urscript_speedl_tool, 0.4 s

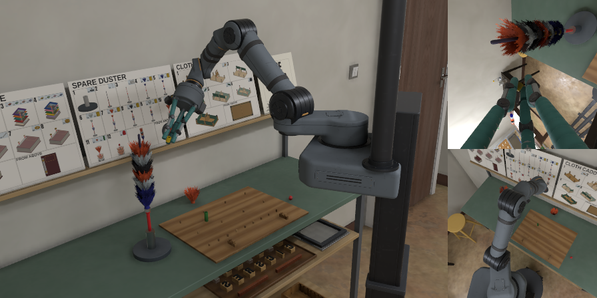R -200 458 1365, -37 65 -67, -20 65 74, 18. Base. Camera 888, -1 35 94, 100 4 0

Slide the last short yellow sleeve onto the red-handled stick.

speedl(in_tool([0.118, -0.050, -0.040, 0.07, 0.27, 1.13]), a=5)
rq_move(225)
set_base([0.000, 0.000, 0.000])
